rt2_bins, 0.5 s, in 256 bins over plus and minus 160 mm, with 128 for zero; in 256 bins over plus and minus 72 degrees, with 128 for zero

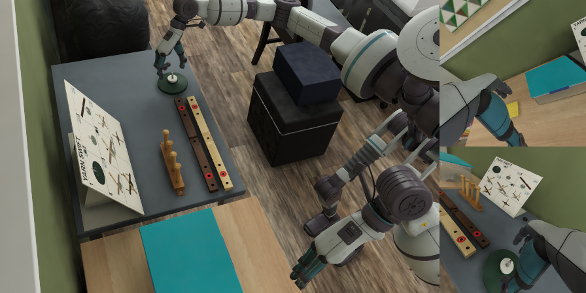R 580 -745 82, -1 17 -98, 99 12 1, 60, tips 25 8 150, 27 114 153, 7 62 125. L 765 235 345, 0 0 -100, -100 0 0, 119, tips 22 14 152, 30 -130 154, 6 -130 154. Base. Camera 1218 364 1210, -40 -47 -78, -82 57 8

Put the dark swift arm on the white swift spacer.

0 128 128 128 128 128 128 0 124 120 127 131 133 127 130 163 135 128 128 128 128 128 128 0 128 128 128 128 128 128 128 128 128 128 128 128
